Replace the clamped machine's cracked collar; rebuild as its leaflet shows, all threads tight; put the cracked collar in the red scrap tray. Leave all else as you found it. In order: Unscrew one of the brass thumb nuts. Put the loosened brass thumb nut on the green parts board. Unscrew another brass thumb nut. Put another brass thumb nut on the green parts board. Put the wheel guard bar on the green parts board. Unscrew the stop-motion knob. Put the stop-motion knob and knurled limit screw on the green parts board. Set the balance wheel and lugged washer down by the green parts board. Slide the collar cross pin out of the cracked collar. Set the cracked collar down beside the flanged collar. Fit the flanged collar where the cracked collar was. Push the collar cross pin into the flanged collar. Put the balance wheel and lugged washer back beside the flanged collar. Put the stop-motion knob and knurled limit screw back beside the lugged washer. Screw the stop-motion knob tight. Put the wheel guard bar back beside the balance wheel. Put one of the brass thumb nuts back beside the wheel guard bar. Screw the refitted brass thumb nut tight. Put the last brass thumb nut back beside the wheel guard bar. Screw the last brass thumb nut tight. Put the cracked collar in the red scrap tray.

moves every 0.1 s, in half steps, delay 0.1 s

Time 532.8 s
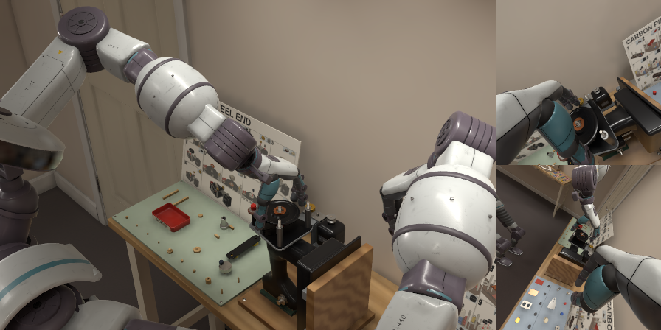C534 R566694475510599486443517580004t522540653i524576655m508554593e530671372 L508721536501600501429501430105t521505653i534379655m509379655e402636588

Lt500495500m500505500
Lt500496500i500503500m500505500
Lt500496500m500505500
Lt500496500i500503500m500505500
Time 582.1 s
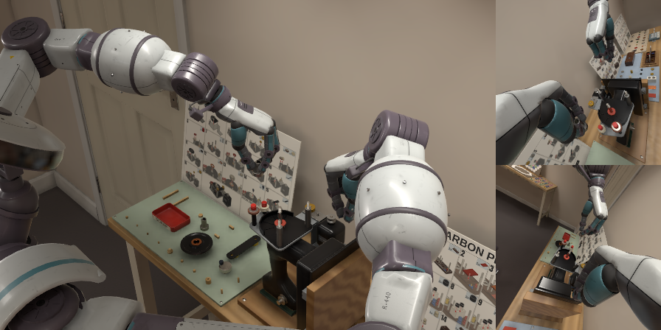C534 R542702507502600495450505586000t521549653i525568655m509555585e534675384 L497702554505600501400505496003t521454653i535430655m509431654e362646605

L540504426t502486495i498509497m499506497e568484479
L535506437499498498500t502489497i498507498m500504498
L528512452500498500500t502490497
L519520465500498500500
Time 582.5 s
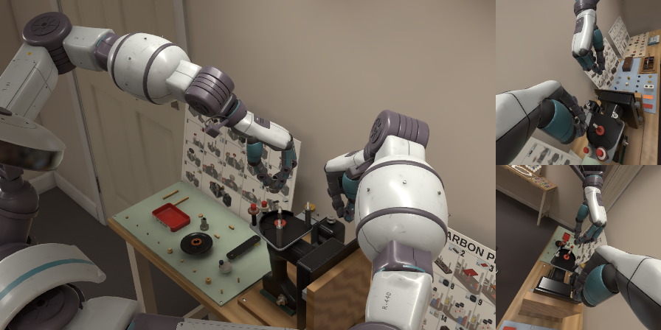C534 R542702507502600496450505586000t521549653i525568655m509555585e534675384 L505703540505600500400505495003t521454653i535429655m509431654e377642601

L510522480
L503522492
hold
L500504500
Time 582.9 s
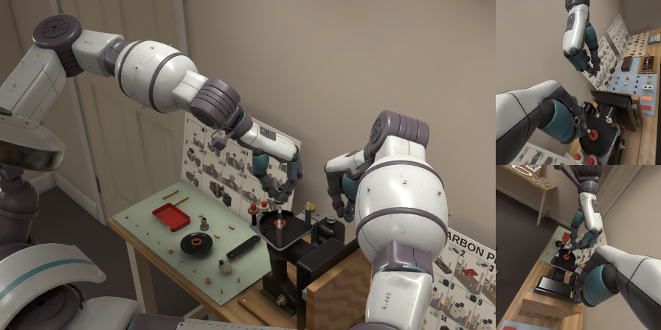C534 R542702507502600496450505586000t521549653i525568655m509555585e534675384 L507708536505600500400505494004t521454653i535429655m509431654e383644599

hold
hold
hold
hold
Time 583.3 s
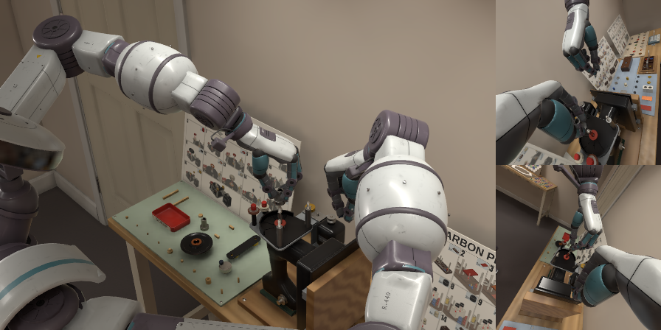C534 R542702507502600496450505586000t521549653i525568655m509555585e534675384 L507708536505600500400505494004t521454653i535429655m509431654e383644600

hold
L498502501
L498506501
L498508501
L500510500
L500512500
